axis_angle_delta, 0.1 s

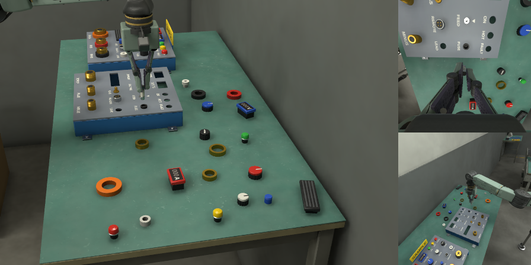R 843 -23 144, 0 -1 -100, 95 -30 0, 6. Base. Camera 423 -1030 664, 43 74 -52, 87 -50 1

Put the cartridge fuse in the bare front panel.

position: 1.5 3.4 -1.2; rotation: 0.89 -0.45 -0.01 0.3; gripper: 0.4
